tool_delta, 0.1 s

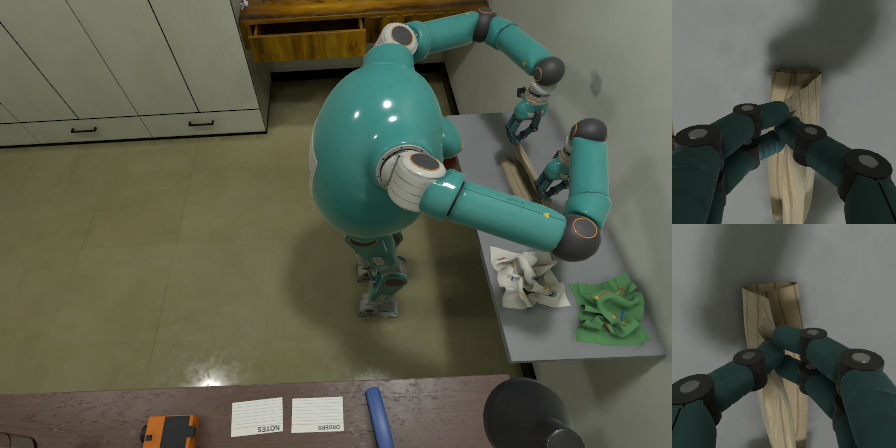R 557 899 645, -1 100 0, -99 -1 -11, 0, tips 0 -9 145, 12 1 146, -12 0 147. L 525 885 852, 0 100 -2, 99 0 11, 0, tips 0 4 145, 12 -5 146, -12 -6 147. Base. Camera 1840, -4 85 53, 100 5 0

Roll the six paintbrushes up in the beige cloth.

R499510506500500500500t500521488i500484491m500483491 L500488507500500500500t500483491i500512494m500513494
